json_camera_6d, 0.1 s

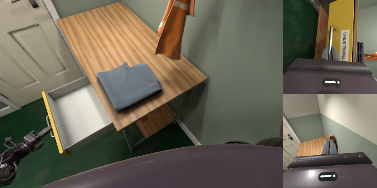R 155 -473 388, -19 -69 70, 98 -16 10, 3. L -505 192 767, 36 -49 80, 40 -69 -60, 10. Base. Head -14 57. Camera 1475, 0 -54 -84
{"right": {"position": [0.155, -0.473, 0.388], "rotation": [-0.042, -0.708, -0.705, 0.982, -0.161, 0.103], "gripper": 0.003}, "left": {"position": [-0.505, 0.192, 0.767], "rotation": [-0.843, -0.536, 0.049, 0.404, -0.689, -0.601], "gripper": 0.010}, "base": [0.000, 0.000, 0.000], "head": [-0.251, 1.000]}

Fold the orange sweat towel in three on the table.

{"right": {"position": [0.155, -0.473, 0.387], "rotation": [-0.042, -0.707, -0.706, 0.981, -0.162, 0.104], "gripper": 0.003}, "left": {"position": [-0.513, 0.194, 0.766], "rotation": [-0.844, -0.535, 0.034, 0.411, -0.687, -0.599], "gripper": 0.000}, "base": [0.000, 0.000, 0.000], "head": [-0.252, 0.998]}
